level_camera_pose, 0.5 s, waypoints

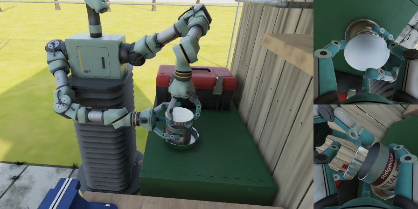R 87 440 665, 98 -7 -17, 7 100 -2, 120, tips 0 -73 147, 56 35 148, -56 35 148. L 96 411 665, 0 100 0, -67 0 -75, 101, tips 0 60 147, 49 -28 146, -52 -30 147. Camera 543, 1 48 88, 100 -1 0
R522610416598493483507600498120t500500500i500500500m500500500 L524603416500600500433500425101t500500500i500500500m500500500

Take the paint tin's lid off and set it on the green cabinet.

R522608416598493483507600499122t500490499i489515503m508510504 L524603416500600500433500425086t500460493i447527480m555529480
